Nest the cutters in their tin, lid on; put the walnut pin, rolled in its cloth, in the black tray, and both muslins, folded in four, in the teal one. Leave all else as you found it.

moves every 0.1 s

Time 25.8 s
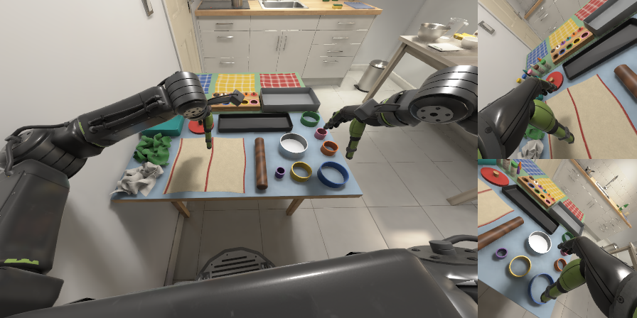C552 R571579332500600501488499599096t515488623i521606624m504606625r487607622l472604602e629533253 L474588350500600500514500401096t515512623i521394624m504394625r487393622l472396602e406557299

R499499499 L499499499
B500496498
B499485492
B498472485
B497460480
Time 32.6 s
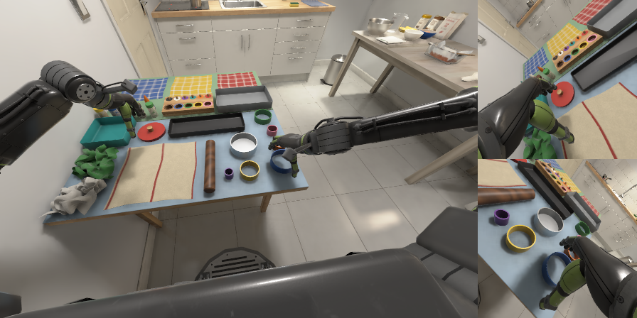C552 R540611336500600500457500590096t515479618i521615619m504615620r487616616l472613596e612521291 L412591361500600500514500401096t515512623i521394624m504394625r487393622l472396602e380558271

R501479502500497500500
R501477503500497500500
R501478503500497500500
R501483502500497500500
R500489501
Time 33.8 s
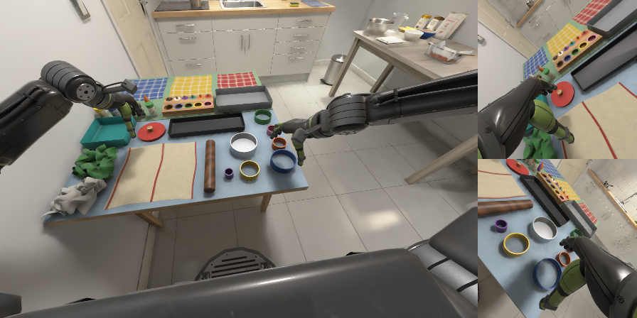C552 R541598338500600500452500588096t515479618i521615619m504615620r487616616l472613596e611511285 L412591361500600500514500401096t515512623i521394624m504394625r487393622l472396602e380558271

R515494505502503499500
R521492507503504498500
R526491509503505498500
R531491509503506498500
R535490508503507498500e518510478
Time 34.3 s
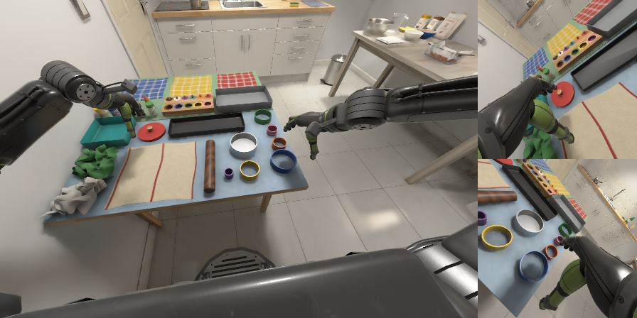C552 R554594343503600505460497591096t515479618i521615619m504615620r487616616l472613596e617512277 L412591361500600500514500401096t515512623i521394624m504394625r487393622l472396602e380558271

R536490506503507498500e519514477
R537492505503507498500e518515477
R537495503502507498500e517517477
R534498500501506499500e516522478
R530501498500505501500e515526480
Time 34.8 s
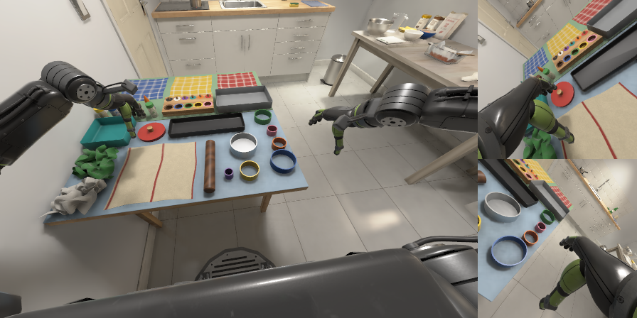C553 R572592345507599509471494596096t515479618i521615619m504615620r487616616l472613596e626523264 L410592361500600500514500401096t515512623i521394624m504394625r487393622l472396602e378560270

R525504497499503502500e513529483
R518507497498501502500e512533487
R510510497497498502500e510536492
R501512497497496503500e507538497
R494513498497494503500e504536502
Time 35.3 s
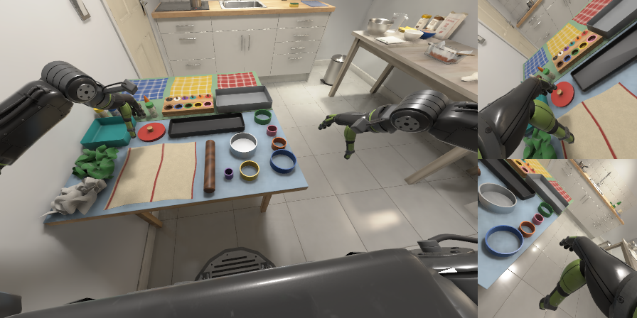C553 R580597344501600505471496596096t515479618i521615619m504615620r487616616l472613596e631542258 L410592361500600500514500401096t515512623i521394624m504394625r487393622l472396602e378559271

R486512500497491503500
R480511501497489503500e498535513 Le499500500
R475509501498487503500e496530515
R470505502499485502500e493526520
R468505502499485501500e491523523
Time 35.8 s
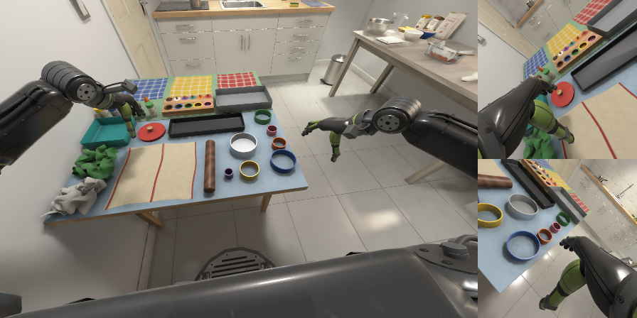C553 R568603345496600499451499587096t515479618i521615619m504615620r487616616l472613596e630560265 L410592361500600500515500401096t515512623i521394624m504394625r487393622l472396602e378559271

R468501502500485501500e490518523
R469499501500484500500e489514524
R471497501501485499500e489510523
R473496501502486499500e488508522
R476496500501487499500e489504520
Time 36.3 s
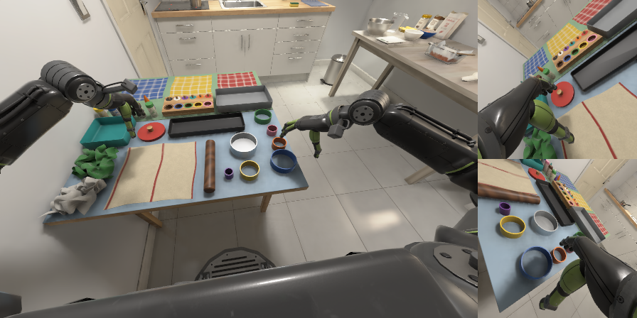C553 R552603346497600499428499569096t515479618i521615619m504615620r487616616l472613596e624567278 L410592361500600500514500401096t515512623i521394624m504394625r487393622l472396602e379559270

R480496499501489498500e491501517
R484496499501491498500e492501514
R488497499501494499500e494501510
R492498499501496500500e496501506
Re498500503
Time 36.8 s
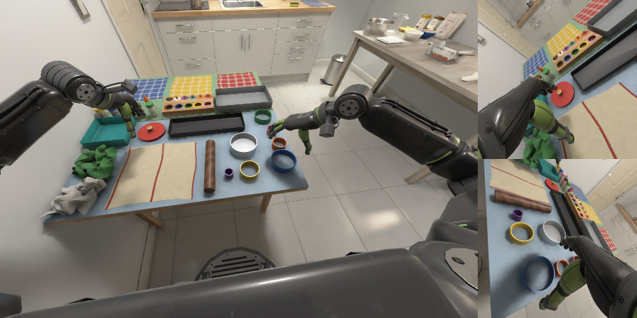C553 R544602346500600500419500558096t515479618i521615619m504615620r487616616l472613596e620567285 L410592361500600500514500401096t515512623i521394624m504394625r487393622l472396602e379559270

R499498499500499500500
hold
hold
hold
R500501499
R500503499
